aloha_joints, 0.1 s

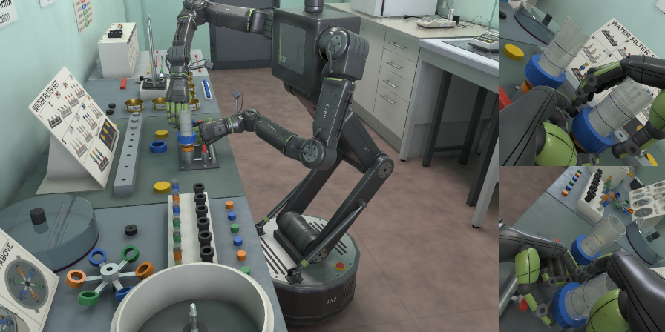R joints 103 41 -119 106 99 -30 -10, 461 -80 888, 1 0 -100, 38 93 0, 67, tips 15 6 125, 21 88 126, 4 88 126, -12 88 122, -28 90 109. L joints 21 15 -71 107 -49 -63 157, 452 -78 859, 61 -76 -22, -78 -63 1, 28, tips 15 -19 125, 15 -79 126, 6 -45 63, -10 -43 56, -22 -42 51. Torso joints 392. Base. Camera 822 1194 1409, -38 -80 -47, -90 43 1
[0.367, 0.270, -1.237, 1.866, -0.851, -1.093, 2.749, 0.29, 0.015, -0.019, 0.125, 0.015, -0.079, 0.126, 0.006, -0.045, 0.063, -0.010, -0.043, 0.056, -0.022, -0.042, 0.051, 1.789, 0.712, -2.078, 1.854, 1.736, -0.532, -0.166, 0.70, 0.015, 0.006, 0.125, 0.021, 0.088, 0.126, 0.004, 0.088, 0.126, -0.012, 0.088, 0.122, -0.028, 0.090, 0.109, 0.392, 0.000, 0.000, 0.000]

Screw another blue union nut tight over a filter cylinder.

[0.367, 0.270, -1.237, 1.869, -0.849, -1.094, 2.746, 0.13, 0.019, -0.036, 0.122, 0.017, -0.060, 0.123, 0.006, -0.045, 0.063, -0.011, -0.043, 0.055, -0.022, -0.042, 0.051, 1.790, 0.711, -2.080, 1.854, 1.735, -0.532, -0.165, 0.68, 0.015, 0.005, 0.125, 0.021, 0.084, 0.126, 0.004, 0.083, 0.126, -0.012, 0.084, 0.122, -0.028, 0.083, 0.110, 0.392, 0.000, 0.000, 0.000]
